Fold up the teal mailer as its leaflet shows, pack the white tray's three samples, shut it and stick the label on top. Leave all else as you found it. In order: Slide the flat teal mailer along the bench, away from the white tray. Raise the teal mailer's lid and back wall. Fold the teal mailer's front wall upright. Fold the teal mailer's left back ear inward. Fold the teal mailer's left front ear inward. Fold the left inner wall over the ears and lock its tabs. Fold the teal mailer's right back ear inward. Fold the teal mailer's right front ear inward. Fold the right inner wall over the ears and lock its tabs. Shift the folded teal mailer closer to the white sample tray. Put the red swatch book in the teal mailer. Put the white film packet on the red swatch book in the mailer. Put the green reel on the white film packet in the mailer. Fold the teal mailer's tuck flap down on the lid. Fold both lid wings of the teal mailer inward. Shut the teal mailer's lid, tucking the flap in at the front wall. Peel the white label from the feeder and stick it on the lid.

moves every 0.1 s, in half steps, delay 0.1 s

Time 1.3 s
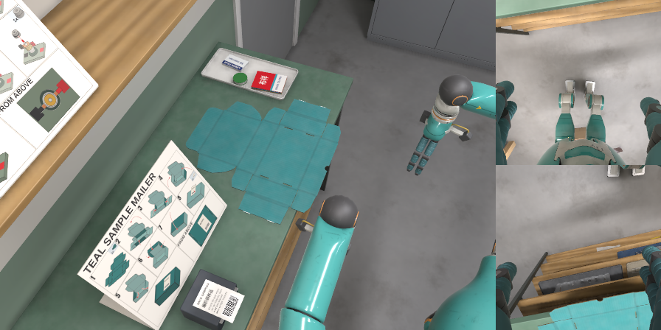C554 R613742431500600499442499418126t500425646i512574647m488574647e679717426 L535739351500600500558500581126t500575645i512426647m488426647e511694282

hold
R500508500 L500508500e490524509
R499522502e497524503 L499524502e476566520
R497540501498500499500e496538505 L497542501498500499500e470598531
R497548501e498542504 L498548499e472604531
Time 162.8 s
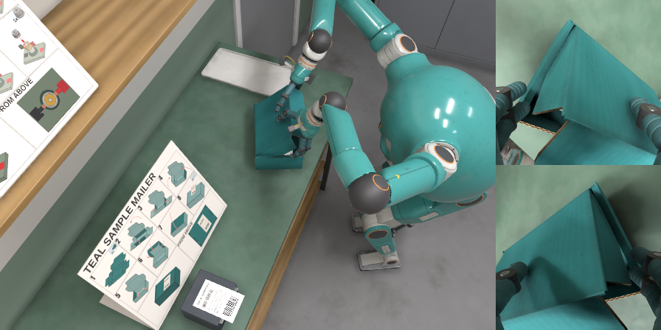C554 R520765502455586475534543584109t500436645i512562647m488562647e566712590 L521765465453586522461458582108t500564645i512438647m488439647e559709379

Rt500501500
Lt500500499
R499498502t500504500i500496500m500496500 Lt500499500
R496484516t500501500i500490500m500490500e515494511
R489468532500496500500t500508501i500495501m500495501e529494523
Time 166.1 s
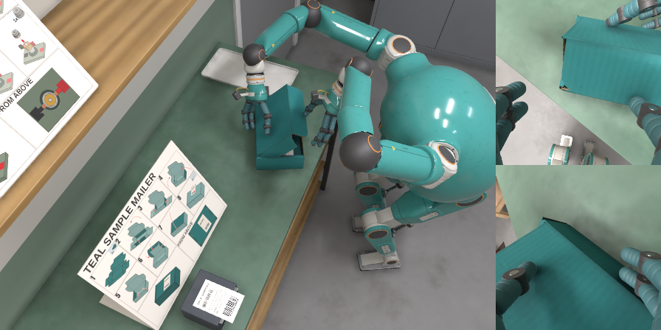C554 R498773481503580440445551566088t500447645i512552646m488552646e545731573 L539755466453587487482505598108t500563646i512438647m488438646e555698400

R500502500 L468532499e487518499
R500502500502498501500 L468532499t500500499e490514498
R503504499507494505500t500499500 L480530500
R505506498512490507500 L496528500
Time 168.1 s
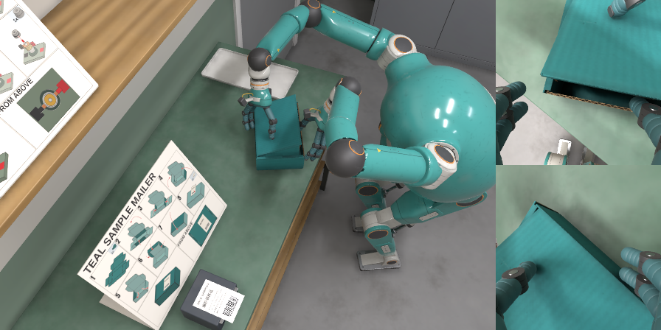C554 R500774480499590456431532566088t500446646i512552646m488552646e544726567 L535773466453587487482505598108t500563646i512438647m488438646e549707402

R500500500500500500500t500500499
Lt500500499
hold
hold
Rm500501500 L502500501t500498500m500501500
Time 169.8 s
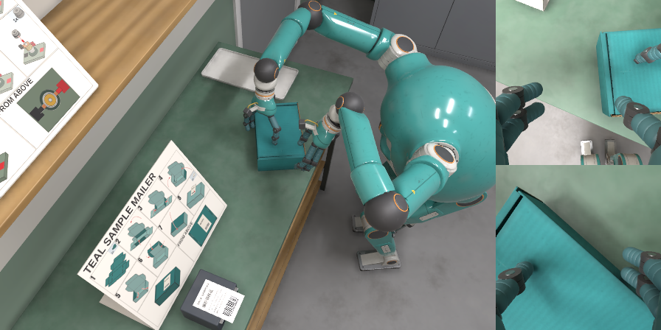C554 R501777479493597478427510567093t500444646i512553646m488553646e542720557 L527756441453588502512504599071t500545646i512457647m488458646e568712366

R494482504488504502500 L444486463500528500500t500506500
R495456511484512502500t500502500 L479496487499512502500
R517440522493534501500
R540438530508556501500
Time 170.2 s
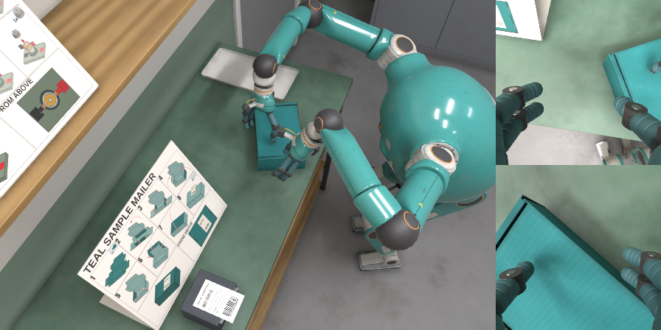C554 R500771480491596472431515571092t500445646i512553646m488553646e545718563 L515754433455588512533504594075t500547646i512455647m488455646e573717360

R551440533517568501500e538426507
R551444534520572500500e537428494
R551444534519572497500e529446488
R547450533519566497500e517466485
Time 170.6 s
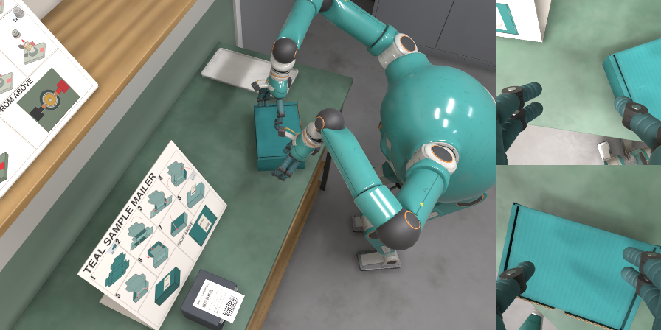C554 R509760487481597487468506594091t500445646i512553646m488553646e551706563 L515753433454588512533504594075t500547646i512454647m488454646e574716360

R528468521512542498500
R510490507
hold
R498500499
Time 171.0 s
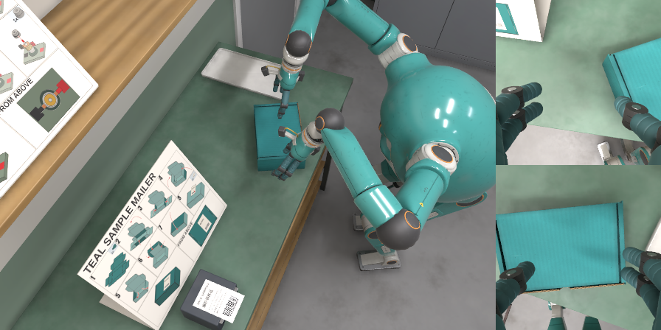C554 R516753492480598502499498600091t500445646i512554646m488553646e554701562 L515753433454588512533504594075t500547646i512454647m488454646e573716360

hold
R500500500 B500502500
B500506500
B500511500
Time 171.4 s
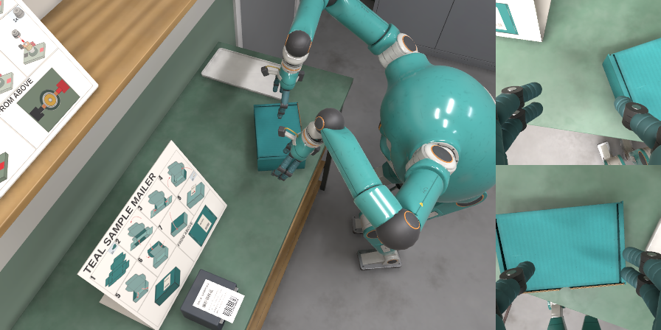C554 R516753492480598502499498600091t500445646i512554646m488553646e554702561 L515754433454588512533504594075t500547646i512454647m488454646e573716360

B500516500
B501520500
B501524500
B501527500
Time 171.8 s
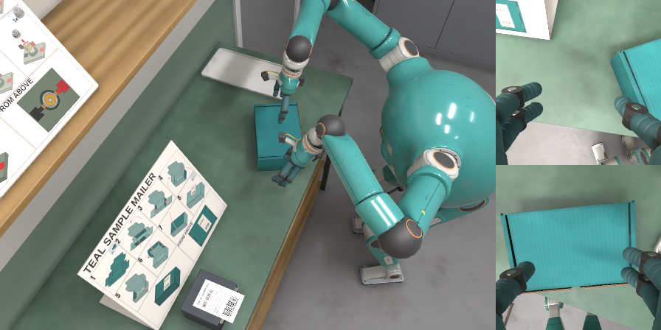C554 R515753484480598502499498600091t500445646i512554646m488553646e553702552 L515753425454588512533504594075t500547646i512454647m488454646e573716351

B500530500
B500532500
B501535500
L500500500 B501537500
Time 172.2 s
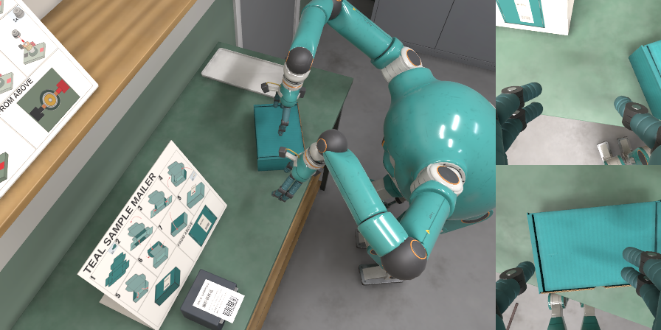C554 R515753473480598502499498600091t500445646i512554646m488553646e553702543 L515754414454588512533504594075t500547646i512454647m488454646e573716341

B501538500
B501538500
B501539500
B501538500
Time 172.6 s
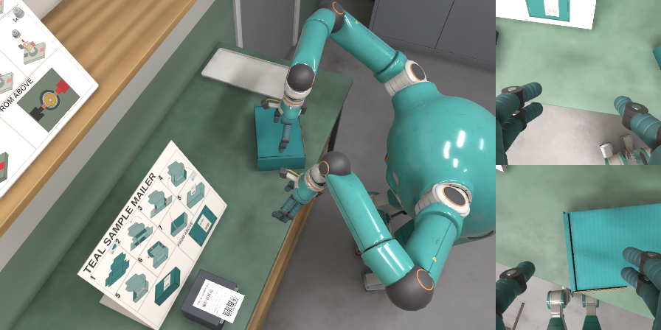C554 R515753455480598502499498600091t500445646i512554646m488553646e553702522 L514753396454588512533504594075t500547646i512454647m488454646e572716321

B501537500
B501535500
B501532500
B500530500
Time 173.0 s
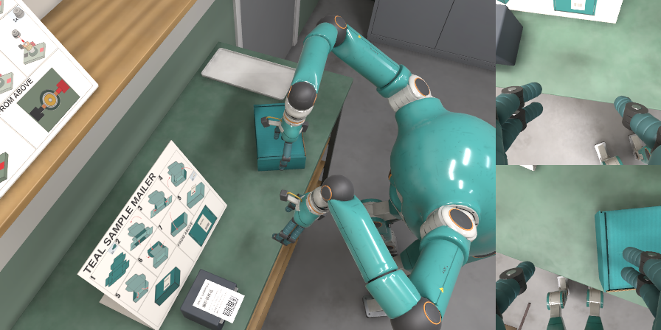C554 R514753441480598502499498600091t500445646i512554646m488553646e552702510 L514754382454588512533504594075t500547646i512454647m488454646e572716309

B500527500
B501524500
B501520500
B500516500
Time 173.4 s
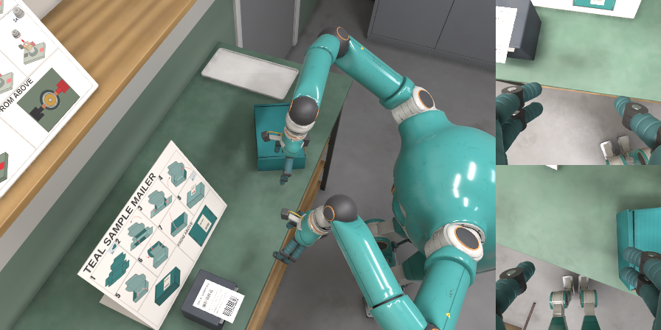C554 R514753428480598502499498600091t500445646i512554646m488553646e552702497 L513753369454588512533504594075t500547646i512454647m488454646e572716295

B500512500
B500507500
hold
hold
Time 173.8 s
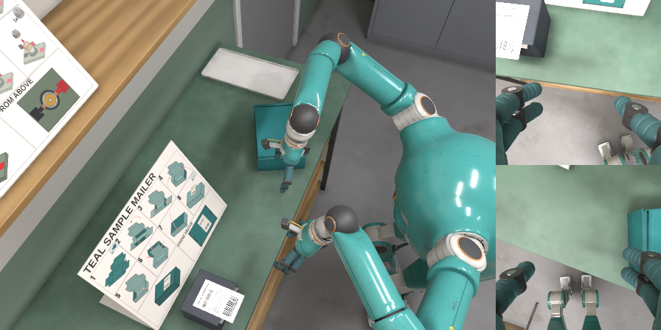C554 R514753423480598502499498600091t500445646i512554646m488553646e552702493 L513753365454588512533504594075t500547646i512454647m488454646e572716292

hold
hold
hold
R467500521503494499500t500505500i500494500m500494500 L488508477486522513500t500495500i500505500m500505500
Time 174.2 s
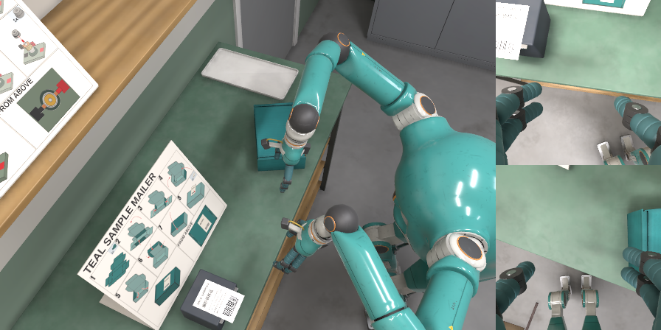C554 R514753424480598502499498600091t500445646i512554646m488553646e552702493 L513754365454588512533504594075t500547646i512454647m488454646e572716292

R434500544503488499500t500512500i500487500m500487500 L476516455469546528500t500488500i500512500m500512500
R419500553503486499500 L470522444462554534500m500512500
R420500551503486499500t500508500i500488500m500488500 L471520444462556534500t500489500i500512500m500512500
R422500552503486499500t500505499i500488500m500488500 L472520443462556534500t500488500i500512500m500512500
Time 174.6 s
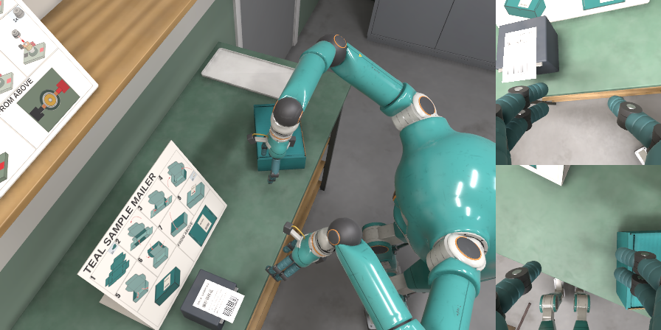C554 R501753432481598502490496599070t500455646i512543646m488542646e550706495 L508757356442581511557531576055t500537646i512464647m488464646e580722285

R422500552504486500500t500504500i500488500m500488500 L472520443462556534500t500494500i500504500m500504500
R420500551504486500500t500505500i500488500m500488500e488512486 L471520444462554534500t500492498i500506499m500506499
R426500547503486499500t500511500i500488500m500488500 L470520444462554534500t500496500i500504500m500503500
R455500529502492501500t500512500i500489500m500489500 L470520442462556534500t500496500i500505500m500505500
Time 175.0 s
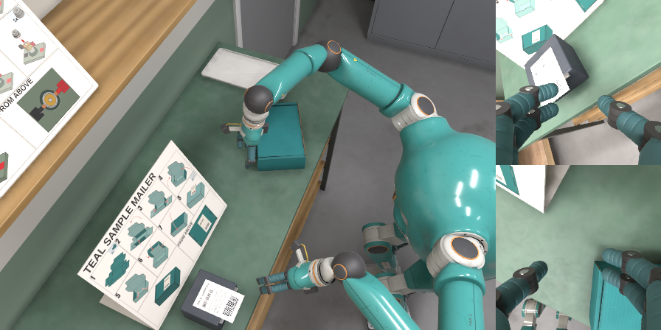C554 R484753443482598502480494598052t500460646i512529647m488529647e547710493 L502761344429568517569563536038t500527645i512472646m488472646e594726278

R485500511t500512500i500495500m500495500 L470520442462556534500t500499500i500501500m500501500
Rt500512500i500495500m500495500 L474518448465550531500t500488496i500509497m500509498
Rt500504499i500497499m500497499 L475516452468546530500t500499500i500502500m500502500
Rt500511496i500489497m500489497 L480510465475536522500t500494498i500505499m500505499
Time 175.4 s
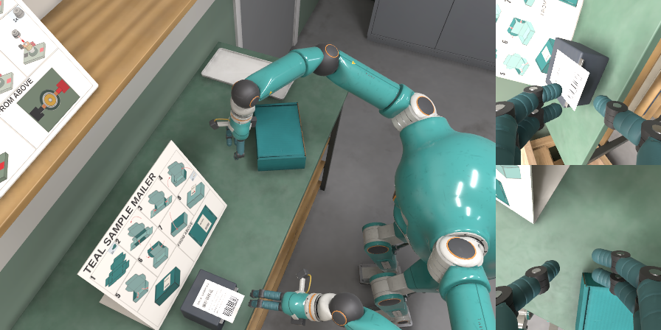C554 R480753446482598502478494597031t500473646i512522647m488522647e546710493 L496764334423558528559581497030t500523645i512476646m488476646e603728276

Rt500502500i500499500m500499500 L488504482486518512500t500505502i500498501m500498501
Rt500511497i500494498m500494498 L497502497i500498501
Rt500499502i500504502m500504502
Rt500503500i500498500m500498500
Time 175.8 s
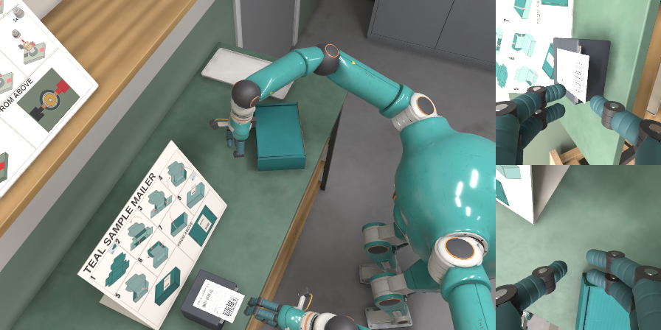C554 R480753446482598503478493597018t500481644i512516645m488516645e546710493 L493766329422553534548585478027t500522645i512478646m488478646e605728275

Rt500496502i500504502m500504502
L499502502502500501500t500496500i500504500m500503500
L489518506504500506500i500505500m500504500
Rm500502500 L477536512504500510500t500499500i500501500m500501500
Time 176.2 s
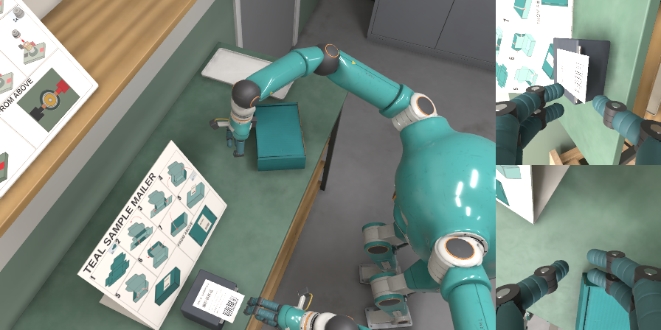C554 R480753446482598503478493597020t500481645i512518647m488518647e546710493 L493766329422553534548585479028t500523646i512478647m488478646e605728275

Ri500501500 L474540515505500513500t500493498i500506499m500505499
L476536516504500510500t500499500i500501500m500502500
L477524514503500508500t500494498i500505498m500504499
L476512511502500505500t500502501i500499500m500500501
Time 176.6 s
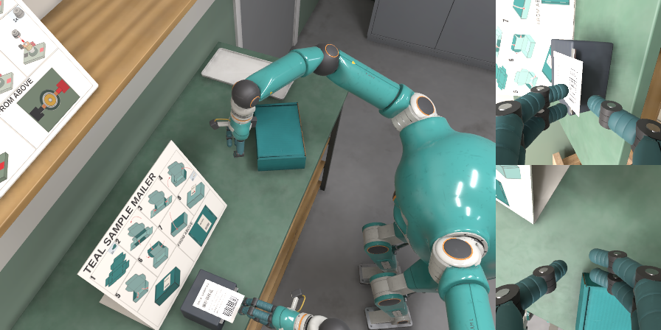C554 R480753446482598503478493597023t500480645i512519647m488519647e546710493 L488773332418545536541589482018t500518645i512483646m488482646e599729276

L476504511
L477502512501500503500i500498501
L486502507
hold
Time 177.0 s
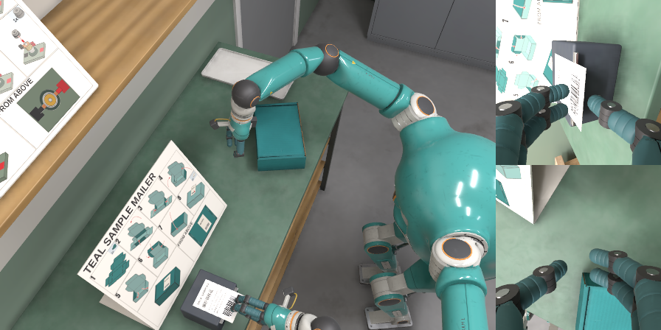C554 R480753446482598503478493597023t500480645i512520647m488520647e546710493 L483775335417542537539591483020t500519645i512482646m488482647e593731277

hold
hold
Lt500495500i500505500m500506500
hold
Lt500495500i500505500m500506500
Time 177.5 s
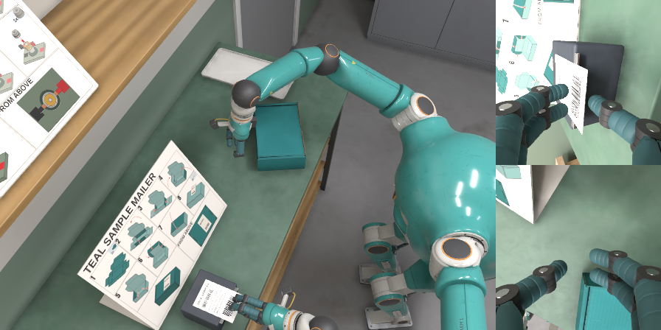C554 R480753446482598503478493597023t500480645i512520647m488520647e546710493 L483775335417542537538591483016t500517646i512484647m488484647e593731277

Lt500495500i500505500m500506500
Lt500495500i500505500m500506500
Lt500495500i500505500m500506500
Lt500495500i500505500m500506500
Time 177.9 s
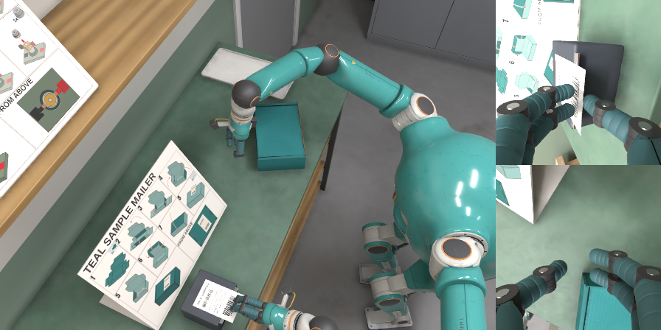C554 R480753446482598503478493597023t500480645i512520647m488520647e546710493 L483775335417542537538591483006t500512646i512489647m488490647e593731277

Lt500495500i500505500
Lt500499500i500501500m500503499
Lt500496497i500502498m500505497
Lt500493496i500505497m500507496
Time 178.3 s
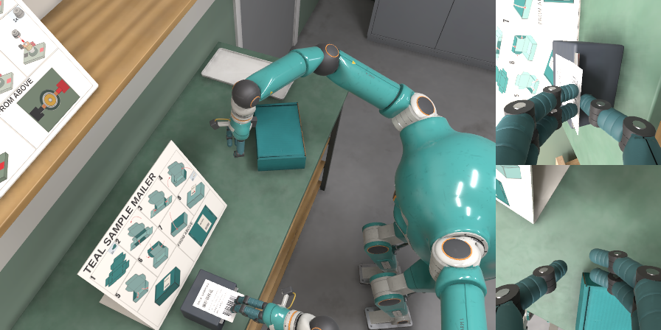C554 R480753446482598503478493597023t500480645i512520647m488520647e546710493 L483775335417542537538591483000t500509646i512492647m488493648e593731277

Lt500491495m500508496
Li500505498
L500494500
L503480499t500492497
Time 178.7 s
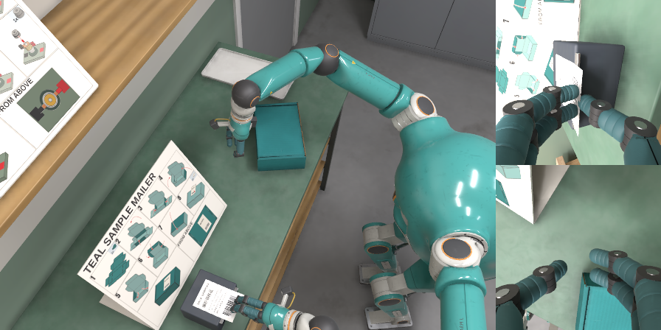C554 R480753446482598503478493597023t500480645i512520647m488520647e546710493 L482775335417542537538591483000t500508645i512493646m488493647e593731277

L505468498
L506464496t500493497
L506456496
L508448497i500506497
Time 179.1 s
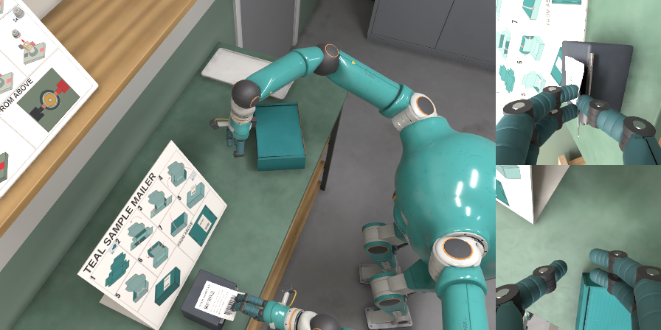C554 R480753446482598503478493597023t500480645i512520647m488520647e546710493 L483769335417542537539591483000t500507644i512493646m488494647e595730277

L512442498501500503500
L513438501
L516450520502496501500
L519470553500490500500
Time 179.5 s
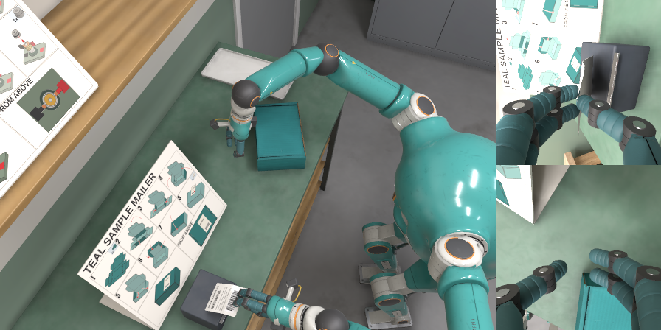C554 R480753446482598503478493597023t500480645i512520647m488520647e546710493 L485757335417541537538591483000t500507645i512493646m488494647e599728276

L522486581499486502500
L525496595501482503500e442490519
L524500602501480503500
L525500606500480504500
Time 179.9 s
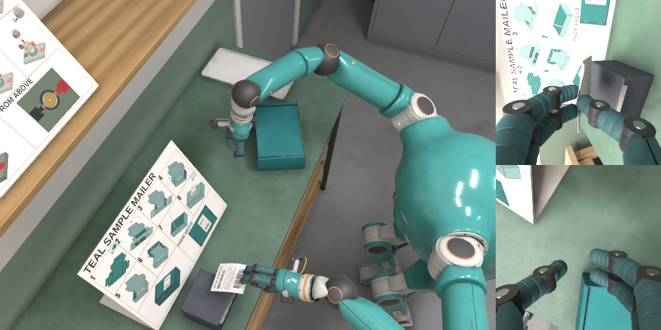C554 R480753446482598503478493597023t500480645i512520647m488520647e546710493 L490754349413541529539591487000t500507645i512493646m488494647e592727278

L524504603501480503500
L525502604501480503500e382480578
L525502604502480501500e382476600
L525502604499480502500e385478618
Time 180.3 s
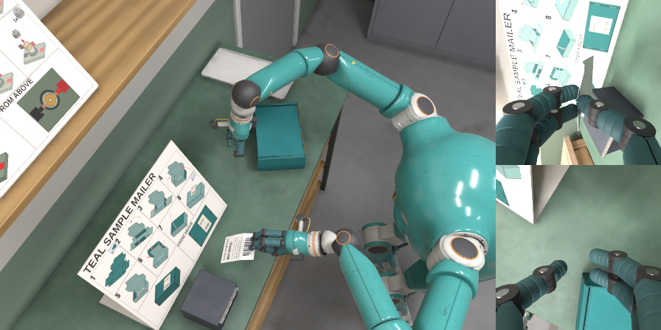C554 R480753446482598503478493597023t500480645i512520647m488520647e546710493 L495754371409538516538592493000t500507645i512493646m488494647e569724291

L525504604499480502500e395480636
L525504604499480502500
L525504604499480502500e432478656
L527504605500480500500e460458661
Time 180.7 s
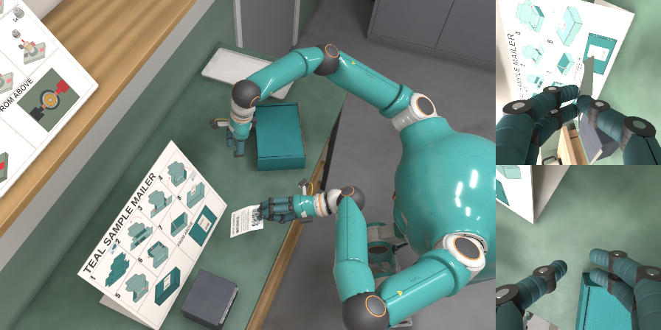C554 R480753446482598503478493597023t500480645i512520647m488520647e546710492 L500754393407537503537593498000t500507645i512493646m488494647e547720319

L527504605501480503500e485448663
L527504605501482503500e506452661
L525504604499482502500e514474651
L527502607499482502500e528478649
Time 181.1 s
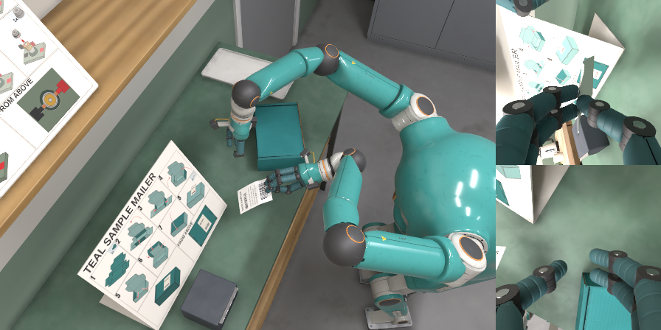C554 R480753446482598503478493597023t500480645i512520647m488520647e546710492 L506755415407535489535594504000t500507644i512493646m488494647e542710353

L522506587500484500500e533486618
L513502547e519498562
L503502512e505502515
hold
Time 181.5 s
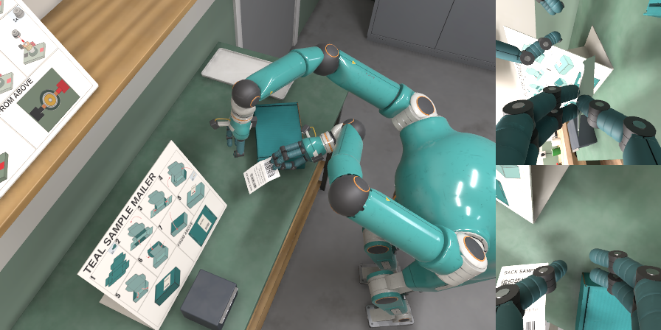C554 R480753446482598503478493597023t500480645i512520647m488520647e546710493 L510755432408534479533594507000t500507644i512493646m488494647e547708377

hold
B500499499
B498494496
B496488492
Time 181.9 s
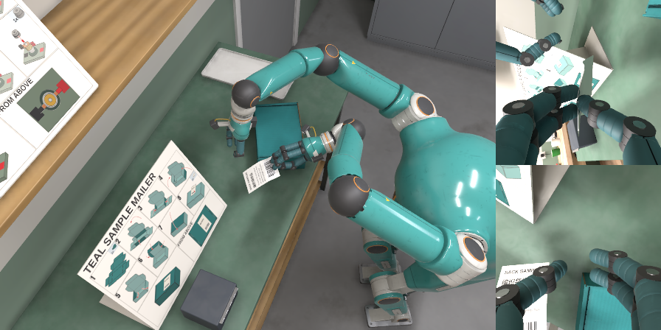C554 R480753446482598503478493597023t500480645i512520647m488520647e547710494 L510755433408534480534594507000t500507644i512493646m488494647e548708378

B493481487
B490476482
B489471478
B488468476
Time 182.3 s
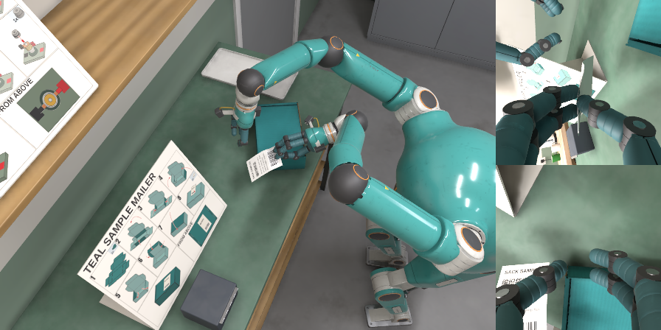C554 R485753462482598504482493598023t500480645i512520647m488520647e555710508 L515755447408535484534594506000t500507644i512493646m488494647e550708392

L501500503 B487466475
B487466475
B487468476
B488470478
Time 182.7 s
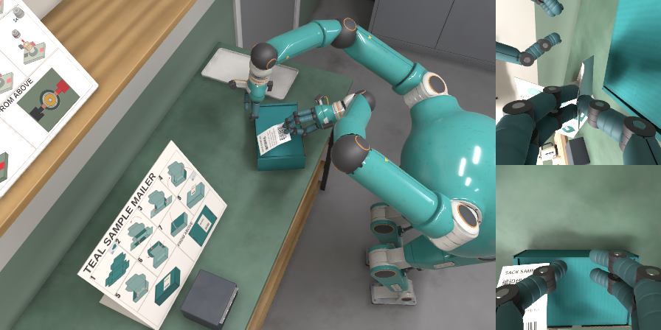C554 R494753485482598504489493599023t500480645i512520647m488520647e565710524 L522755468407534490534594503000t500507644i512493646m488494647e553708408

B490474480
B493480485
B495486489
B497493495
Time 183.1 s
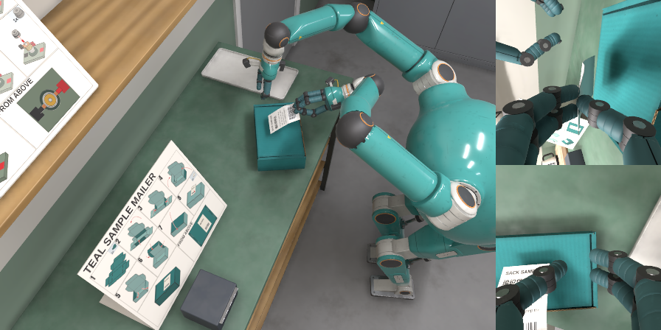C554 R503753505482598505495494600023t500480645i512520647m488520647e576710539 L531755486406534495534594501000t500507644i512493646m488494647e558708425

hold
hold
hold
hold
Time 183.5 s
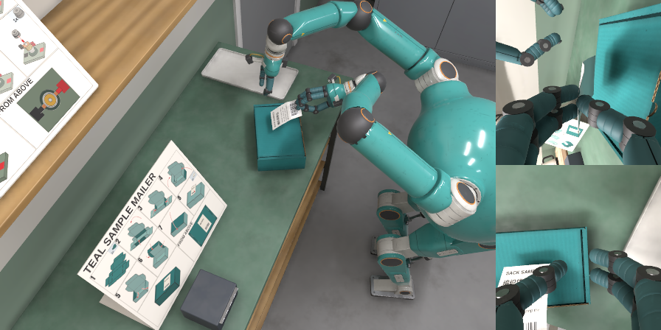C554 R504753507483598506496493600023t500480645i512520647m488520647e578710542 L532755488406534496534594501000t500507644i512493646m488494647e559708427

hold
hold
Lt500495498i500507497
hold
hold
